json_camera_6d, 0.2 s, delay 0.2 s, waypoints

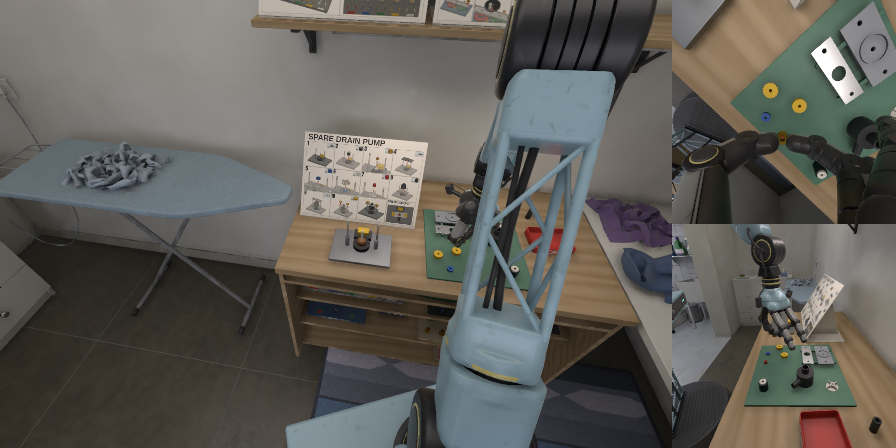R 384 46 970, 0 71 71, 79 -44 44, 7, tips 0 -18 158, 30 118 162, 0 12 160, -30 117 163. Camera 1639, 0 -70 -71
{"arm": {"position": [0.384, 0.046, 0.970], "rotation": [-0.616, -0.556, 0.558, 0.788, -0.435, 0.435], "gripper": 0.007, "thumb": [0.000, -0.018, 0.158], "index": [0.030, 0.118, 0.162], "middle": [0.000, 0.012, 0.160], "ring": [-0.030, 0.117, 0.163]}}

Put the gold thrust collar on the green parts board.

{"arm": {"position": [0.439, 0.063, 0.977], "rotation": [-0.343, -0.665, 0.663, 0.939, -0.247, 0.238], "gripper": 0.003, "thumb": [0.000, -0.016, 0.157], "index": [0.030, 0.118, 0.162], "middle": [0.000, 0.010, 0.159], "ring": [-0.030, 0.117, 0.163]}}
